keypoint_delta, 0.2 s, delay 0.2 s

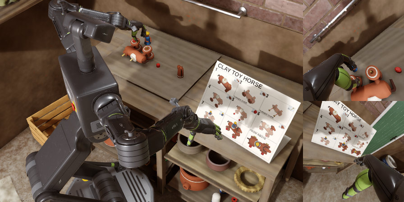R 168 1162 973, 0 100 0, 91 0 41, 96, tips 15 -12 123, 21 106 124, 4 106 125, -13 107 122, -28 104 102. L -102 1212 1755, 15 98 13, -65 20 -74, 34, tips 15 -23 124, 23 -71 126, 6 -71 126, -10 -40 66, -21 -39 59. Base. Camera 1359, -2 70 72, 100 3 0

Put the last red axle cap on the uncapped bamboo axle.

R500500500 L564520454472499486496509476t500500500i500500500m500500500r500500500l500500500 B500500500
